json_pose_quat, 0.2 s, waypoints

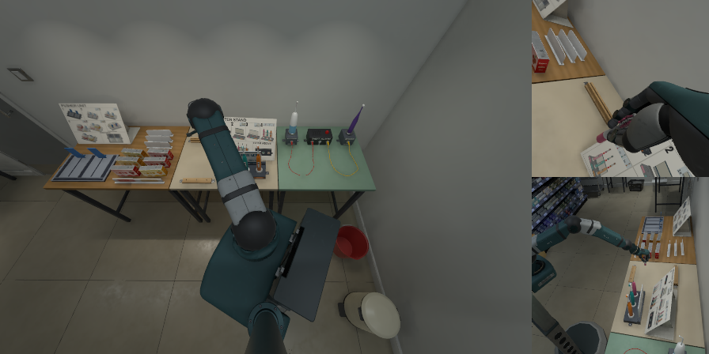R 642 -424 290, 5 -1 -100, 78 -63 5, 0, tips 15 40 124, 24 55 125, 6 51 124. Base. Head -64 57. Camera -31 110 1055, 24 -48 -84, -90 -44 0
{"arm": {"position": [0.642, -0.424, 0.290], "rotation": [0.016, 0.902, 0.430, 0.021], "gripper": 0.000, "thumb": [0.015, 0.040, 0.124], "index": [0.024, 0.055, 0.125], "middle": [0.006, 0.051, 0.124]}, "base": [0.000, 0.000, 0.000], "head": [-1.114, 1.002]}

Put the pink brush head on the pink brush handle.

{"arm": {"position": [0.643, -0.424, 0.289], "rotation": [0.016, 0.903, 0.430, 0.020], "thumb": [0.016, 0.043, 0.123], "index": [0.023, 0.052, 0.125], "middle": [0.006, 0.050, 0.124]}, "base": [-0.055, 0.000, 0.000]}
